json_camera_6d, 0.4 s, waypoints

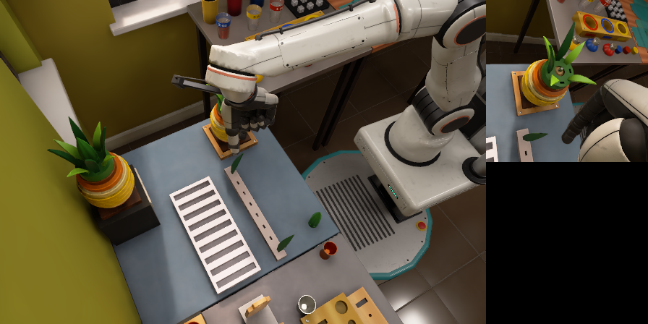R -9 -54 886, -4 75 66, 29 -62 73, 22, tips 22 36 176, 22 97 178, 9 62 105, -14 57 94, -30 56 85. Base. Camera 982, 4 -48 -88
{"arm": {"position": [-0.009, -0.054, 0.886], "rotation": [-0.956, -0.221, 0.195, 0.292, -0.619, 0.729], "gripper": 0.022, "thumb": [0.022, 0.036, 0.176], "index": [0.022, 0.097, 0.178], "middle": [0.009, 0.062, 0.105], "ring": [-0.014, 0.057, 0.094], "little": [-0.030, 0.056, 0.085]}, "base": [0.000, 0.000, 0.000]}

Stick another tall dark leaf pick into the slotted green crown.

{"arm": {"position": [0.001, -0.043, 0.935], "rotation": [-0.733, -0.568, 0.374, 0.653, -0.435, 0.619], "gripper": 0.022, "thumb": [0.022, 0.036, 0.176], "index": [0.022, 0.097, 0.177], "middle": [0.009, 0.062, 0.105], "ring": [-0.014, 0.057, 0.093], "little": [-0.030, 0.056, 0.085]}, "base": [0.000, 0.000, 0.000]}
